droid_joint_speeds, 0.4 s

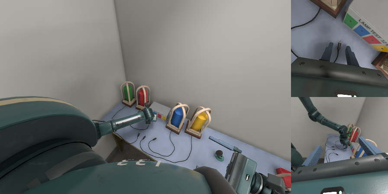R joints -10 37 -12 119 -66 57 -104, 331 -85 274, 14 99 -7, 90 -10 43, 110. L joints 19 30 -41 89 11 -74 -116, 493 254 38, 40 20 -89, 44 -90 -1, 38. Torso joints 459. Base. Head 31 42. Camera 101 43 675, 64 39 -67, 52 -85 0

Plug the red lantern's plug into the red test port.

[0.00, 0.00, 0.00, 0.00, 0.00, 0.00, 0.00, 0.00, -0.02, -0.02, -0.02, -0.07, -0.04, 0.10, 0.03, 0.80, 0.000, 0.000, 0.000, 0.000, 0.00, 0.00]
